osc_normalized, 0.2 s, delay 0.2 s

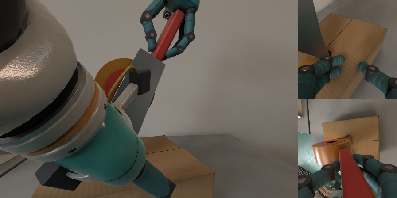R 436 -205 319, 5 35 -94, -20 -91 -35, 15, tips 0 -17 144, 12 15 147, -12 16 147. L 369 -126 123, 48 -57 -67, -87 -42 -26, 26, tips 0 27 145, 12 -12 145, -12 -18 147. Base. Camera 184 -43 245, 88 -47 -9, -47 -88 0

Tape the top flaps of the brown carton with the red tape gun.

[-0.035, -0.198, -0.007, 0.026, 0.004, 0.000, 0.99, 0.000, 0.000, 0.000, 0.000, 0.000, 0.000, 0.000, 0.000, 0.000, 0.000, 0.000, 0.000, 0.000, 0.000, 0.000, 0.82, 0.000, 0.000, 0.000, 0.000, 0.000, 0.000, 0.000, 0.000, 0.000, 0.000, 0.000, 0.000]
